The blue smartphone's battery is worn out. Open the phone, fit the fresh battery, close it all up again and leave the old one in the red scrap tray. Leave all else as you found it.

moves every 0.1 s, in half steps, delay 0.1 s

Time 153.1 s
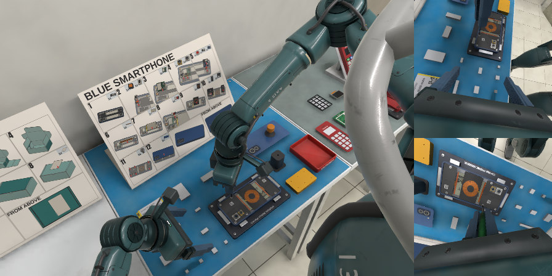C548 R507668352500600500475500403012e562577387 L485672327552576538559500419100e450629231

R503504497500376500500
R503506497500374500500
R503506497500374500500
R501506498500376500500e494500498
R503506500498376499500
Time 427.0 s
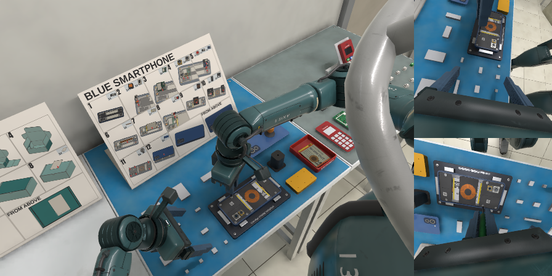C548 R507668352500600500440500420012e575618385 L484671327553576537558500418100e453632231

R500506500500622500500
R500506500498622499500
R500506500498622499500
R500506500500618500500
R500506500500604500500
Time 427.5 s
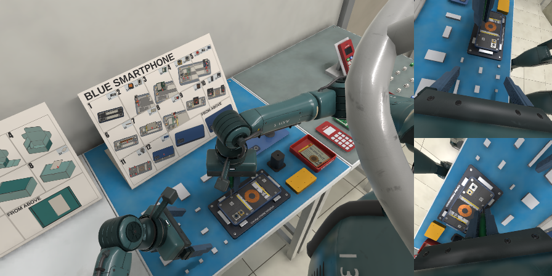C548 R507668352500600500401500516012e575624381 L484672327553576537558500418100e453632231

R500506500498580499500
R500506500498546499500
hold
R501506498500504500500
hold
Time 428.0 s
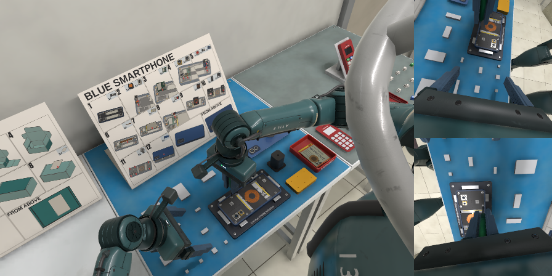C548 R507668352500600500427500568012e575628379 L484672327553576537558500418100e453632231

hold
R500498500
R500490500498492499500
R500490500498452499500
R501494498500410500500
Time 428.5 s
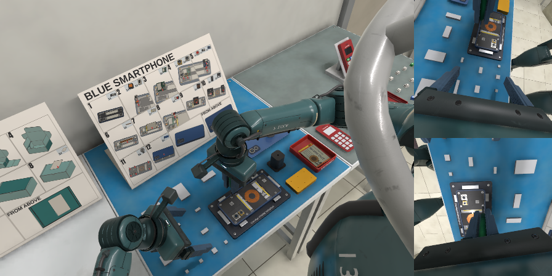C548 R507668352500600500426500567012e575628379 L484672327553576537558500418100e453633231

R501498498500388500500
R500500500500384500500
R500500500500382500500
R502498501500384500500
R500498500499382502500
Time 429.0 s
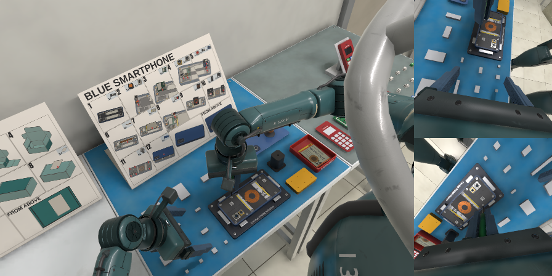C548 R507667352501600501402501479012e575622383 L484672327553576537558500418100e453632231

R500500500500382500500
R500500500500382500500
R502500501500384500500
R502500501498384499500
R500500500500384500500
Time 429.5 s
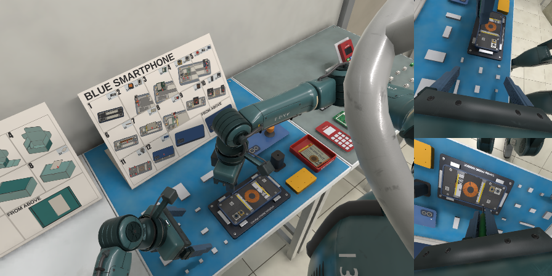C548 R507667352500600500471500404012e575616385 L484672327553576537558500418100e453632231

R500500500500382500500
R500500500500382500500
R499500502500382500500
R499500502498382499500
R500498500498382499500
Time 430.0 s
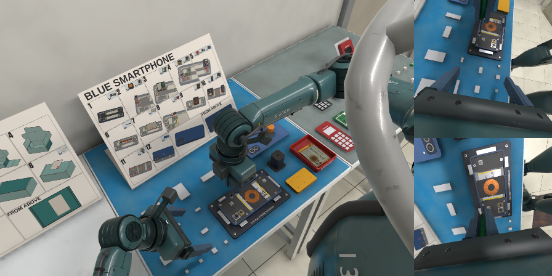C548 R507667352500600500570500428012e574611387 L484672327553576537558500418100e453632231

R500498500500382500500e496474507
R502498501500384500500
R502500501500384500500
R500500500500382500500
R497500500500382500500
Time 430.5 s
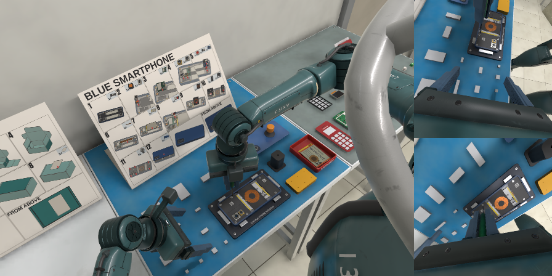C548 R508667352500600500596500526012e573606388 L484672327553576537558500418100e453632231

R498500499500382500500
R500500500500382500500
R500500500500382500500
R500504500501390498500
R499508502501430498500
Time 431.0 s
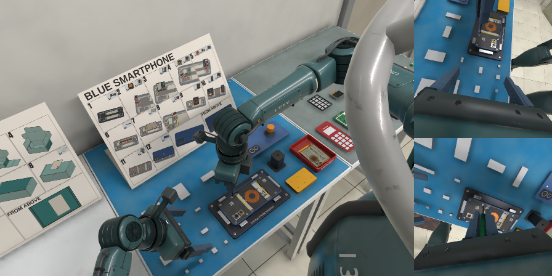C548 R507667352500600500523500597012e572602389 L484672327553576537558500418100e453632231

R499512502
R500510500500496500500
R500506500
hold
hold
hold
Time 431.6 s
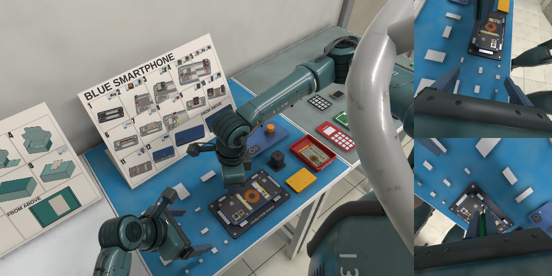C548 R507668353500600501492499600012e571602389 L484672327553576537558500418100e453632231

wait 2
R500496500
R498492499
R498492499
R500498497
R501504498
R501510498
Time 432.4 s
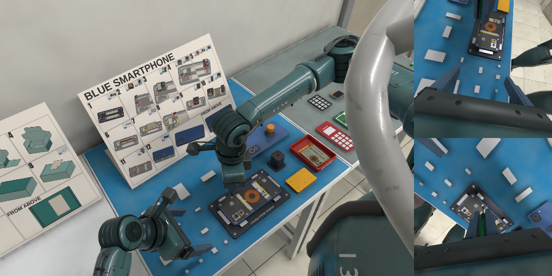C548 R507667352500600501492499600012e571602389 L484672327553576537558500418100e453632231

hold
R500504500
R500504500
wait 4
R500506500499548502500
R500506500499596502500
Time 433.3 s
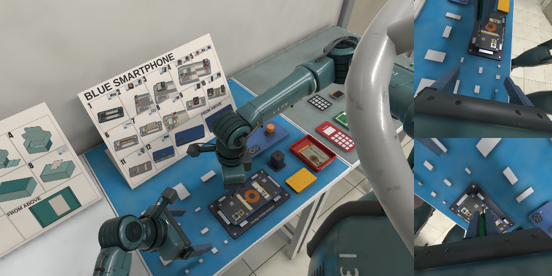C548 R507668352500600500504500600012e572603389 L484672327553576537558500418100e453632231

R500506500500618500500
R500506500500620500500
R500506500500622500500
R502506501499622502500
R502506501500622500500
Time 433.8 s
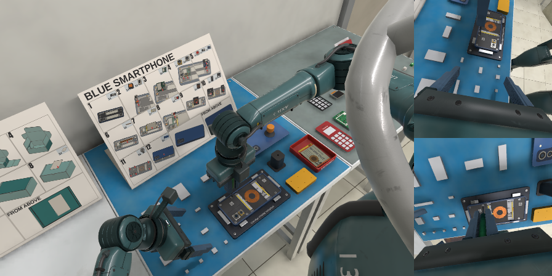C548 R507668352500600500584500554012e572606388 L484672327553576537558500418100e453632231

R503506500500622500500
R503506500500620500500e504516495
R503506500500620500500
R502508501500622500500
R500508500500622500500
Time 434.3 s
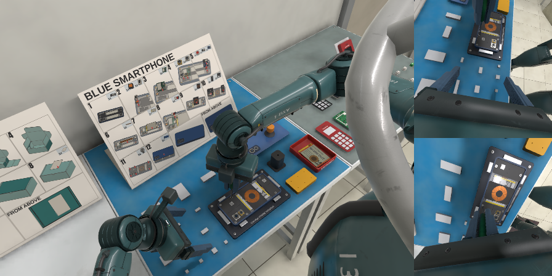C548 R507668352500600500581500441012e574611387 L484671327553576537558500418100e453632231

R501508498500622500500
R501508498500622500500
R503508500498622499500
R503508500498622499500
R501508498498620499500
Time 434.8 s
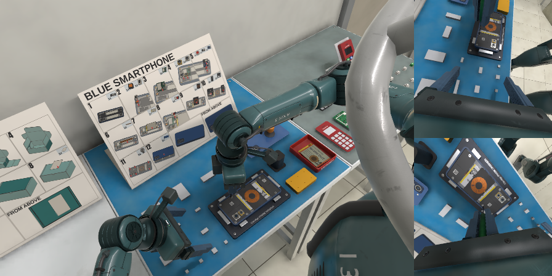C548 R507668352499600500485500401012e575617385 L484672327553576537558500418100e453632231

R501508498500620497500e499518492
R501508498498622499500
R503508500500622500500
R501508498500622500500
R501508498498622499500
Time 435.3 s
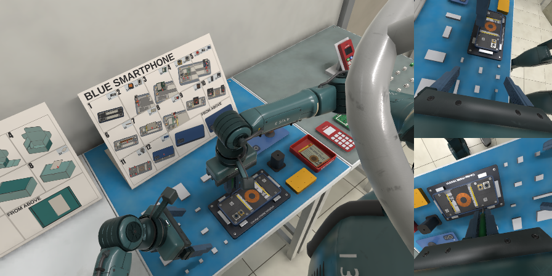C548 R507668352499600501406500467012e575622382 L484671327553576537558500418100e453632231

R501508498498622499500
R501508498498618499500
R501508498498602499500
R501508498498580499500
R502508501498546499500
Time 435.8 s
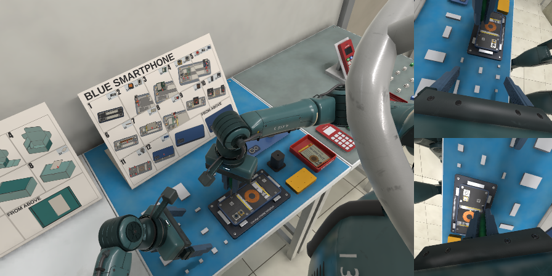C548 R507668352500600501418499557012e575628379 L484671327553576537558500418100e453632231

R502508501498518499500
hold
hold
R502498501
R502490501500492500500
R500490500500454500500
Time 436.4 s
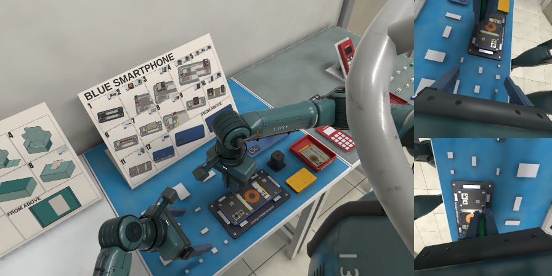C548 R507668352500600500422500563012e575629378 L484672327553576537558500418100e453632231

R500494500500412500500
R500500500500390500500
R500500500500384500500
R500500500500384500500
R501500498500384500500
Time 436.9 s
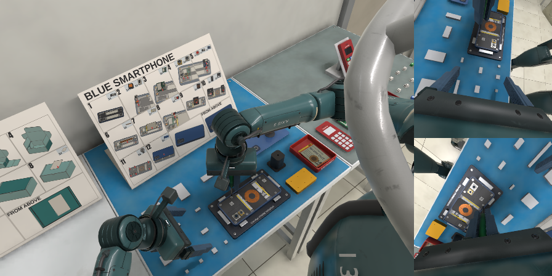C548 R507667352500600500400500494012e575624381 L484671327553576537558500418100e453632231

R503500500500386500500
R502498501500384500500
R500498500500384500500
R500500500500384500500
R502500501498384499500
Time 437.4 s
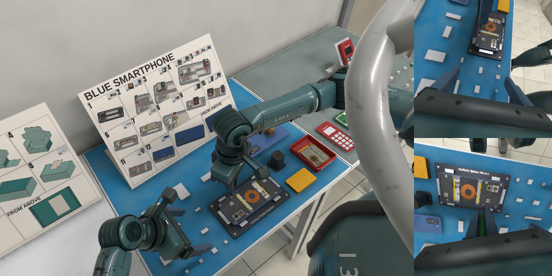C548 R507667352500600501456501410012e575618384 L484671327553576537558500418100e453632231

R502500501498386499500
R499500502500384500500
R500500500500384500500
R500500500500384500500
R500500500500384500500
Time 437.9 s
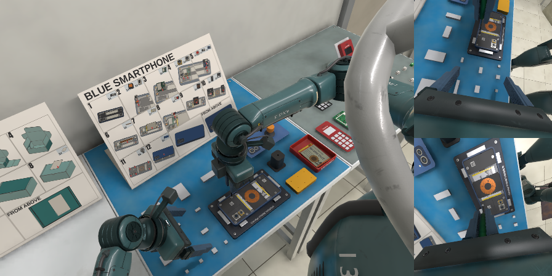C548 R508667352500600500556500417012e574613386 L484672327553576537558500418100e453632231

R500500500498384499500
R498500499498386499500
R499500502500384500500
R500500500500384500500
R500500500500384500500
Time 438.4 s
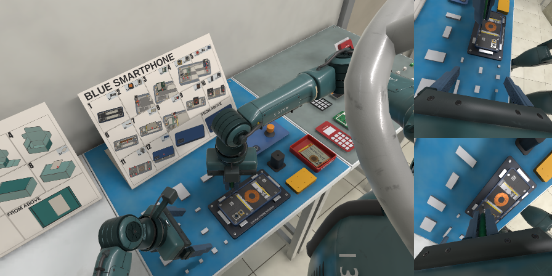C548 R507667352500600500600500507012e573608388 L484672327553576537558500418100e453632231

R500500500500384500500
R500500500500384500500
R499498502500384500500
R500500500498384499500
R498502499498394499500
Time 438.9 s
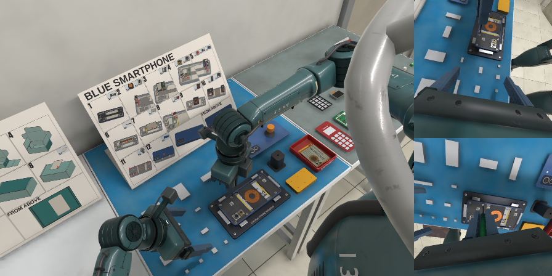C548 R507667352500600500533500594012e572604389 L484672327553576537558500418100e453632231

R498508499500432500500
R500512500502472501500
hold
hold
hold
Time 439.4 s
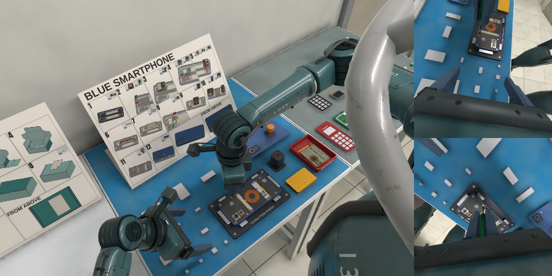C548 R507668352500600500492500600012e572603389 L484671327553576537558500418100e453632231

hold
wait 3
R502506501500550500500
R502506501500598500500e501508498
R502506501500620500500
R502508501498622499500
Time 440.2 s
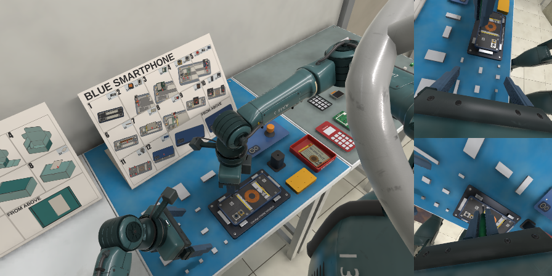C548 R507668352500600500525500597012e572604389 L484672327553576537558500418100e453632231

R502508501498622499500
R502508501500622500500
R503508500500622500500
R503508500500622500500
R503508500500624500500
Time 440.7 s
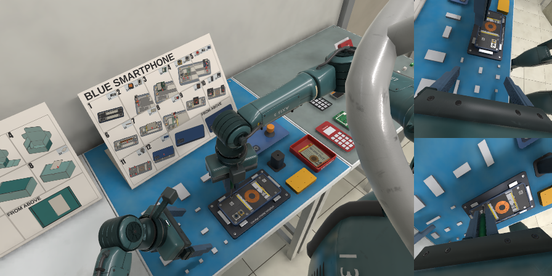C548 R507668352500600500597500523012e573608388 L484671327553576537558500418100e453633231

R501508498500622500500
R501510498498622499500
R501510498498622499500
R501510498500622500500
R501510498500624500500
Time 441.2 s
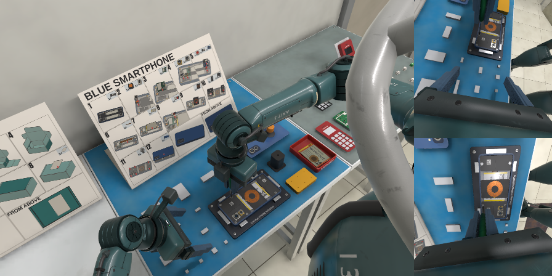C548 R507668352500600500566500425012e574613386 L484671327553576537558500418100e453632231

R501510498500622500500
R501508498500622500500
R501508498500622500500
R501510498499622502500
R501510498499622502500
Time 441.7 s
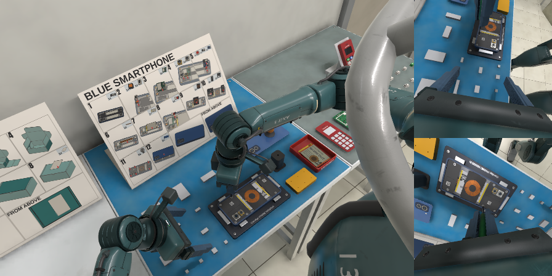C548 R507668352500600501464501407012e575619384 L484672327553576537558500418100e453633231

R498510499498622499500e502522488
R498510499498624499500
R500510500498624499500
R500508500500622500500
R500508500500618500500
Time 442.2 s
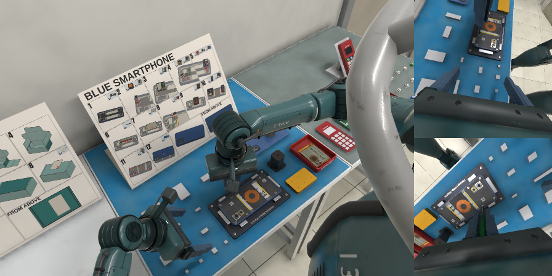C548 R507668352500600500401500489012e575625381 L484671327553576537558500418100e453632231

R500508500500602500500
R502508501500582500500
R502508501500548500500
hold
hold
